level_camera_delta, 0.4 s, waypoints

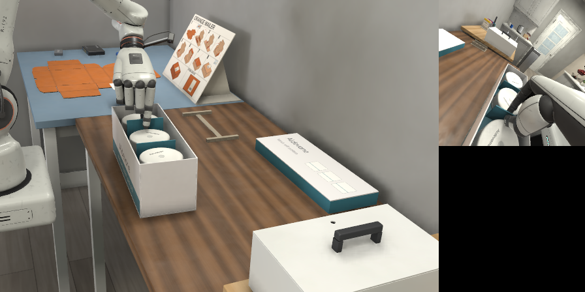R -178 511 1304, 3 100 -7, 23 -8 -97, 0, tips 21 53 176, 23 77 178, 9 64 89, -14 61 80, -31 59 72. Base. Camera 655, 2 41 91, 100 -5 0

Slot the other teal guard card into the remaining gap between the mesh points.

R500501500500500500509t500490501i499508500m500498508r500497512l501498506 B500500500
